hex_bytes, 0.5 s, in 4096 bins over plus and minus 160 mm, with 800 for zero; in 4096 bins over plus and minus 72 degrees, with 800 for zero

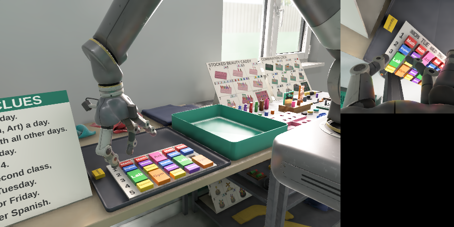R -145 296 599, 3 99 10, 45 -10 89, 43, tips 0 -34 176, 30 123 158, 0 32 178, -30 124 158. Base. Camera 387, -1 29 96, 100 3 0

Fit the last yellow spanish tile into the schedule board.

AEF7AD8318A18E4279B7C80080080080080080080080080080080A7F3800800800
